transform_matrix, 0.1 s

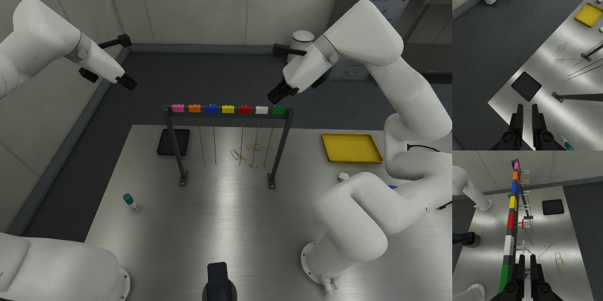R 434 -215 391, -2 66 -75, 98 -15 -15, 8. L 566 231 378, 28 -44 -85, -85 -53 0, 13. Camera -85 -9 802, 62 -7 -78, -11 -99 0
right matrix: 0.206 0.978 -0.016 0.434 0.740 -0.145 0.657 -0.215 0.641 -0.147 -0.754 0.391; gripper: 0.008
left matrix: 0.450 -0.848 0.280 0.566 -0.722 -0.530 -0.444 0.231 0.525 -0.002 -0.851 0.378; gripper: 0.013

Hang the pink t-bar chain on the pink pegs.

right matrix: 0.207 0.978 -0.016 0.465 0.740 -0.146 0.657 -0.220 0.640 -0.148 -0.754 0.401; gripper: 0.013
